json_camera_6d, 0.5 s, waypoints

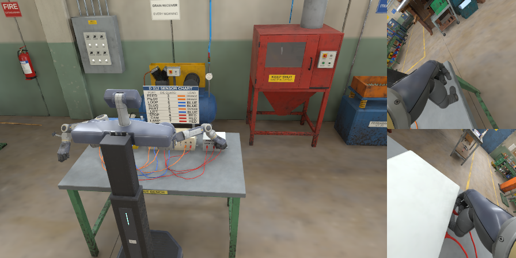R 216 161 2052, 4 84 54, 99 3 -11, 0, tips 16 36 105, 18 58 107, 6 44 63, -10 43 56, -22 42 51. L -957 232 1934, 0 86 51, 10 -51 86, 9, tips 17 -30 106, 18 -64 108, 6 -44 74, -10 -40 66, -22 -39 60. Base. Camera 1232, -3 -86 -51
{"right": {"position": [0.216, 0.161, 2.052], "rotation": [0.108, -0.539, 0.835, 0.994, 0.027, -0.110], "gripper": 0.000, "thumb": [0.016, 0.036, 0.105], "index": [0.018, 0.058, 0.107], "middle": [0.006, 0.044, 0.063], "ring": [-0.010, 0.043, 0.056], "little": [-0.022, 0.042, 0.051]}, "left": {"position": [-0.957, 0.232, 1.934], "rotation": [-0.995, -0.048, 0.084, 0.097, -0.508, 0.856], "gripper": 0.009, "thumb": [0.017, -0.030, 0.106], "index": [0.018, -0.064, 0.108], "middle": [0.006, -0.044, 0.074], "ring": [-0.010, -0.040, 0.066], "little": [-0.022, -0.039, 0.060]}, "base": [0.000, 0.000, 0.000]}

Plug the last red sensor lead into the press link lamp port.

{"right": {"position": [0.214, 0.152, 2.065], "rotation": [0.099, -0.543, 0.834, 0.994, 0.023, -0.103], "gripper": 0.000, "thumb": [0.020, 0.052, 0.096], "index": [0.022, 0.042, 0.096], "middle": [0.006, 0.045, 0.063], "ring": [-0.010, 0.043, 0.056], "little": [-0.021, 0.041, 0.051]}, "left": {"position": [-0.957, 0.232, 1.935], "rotation": [-0.995, -0.046, 0.085, 0.097, -0.507, 0.857], "gripper": 0.009, "thumb": [0.017, -0.030, 0.106], "index": [0.018, -0.064, 0.107], "middle": [0.006, -0.044, 0.073], "ring": [-0.010, -0.040, 0.066], "little": [-0.021, -0.039, 0.060]}, "base": [0.000, 0.000, 0.000]}
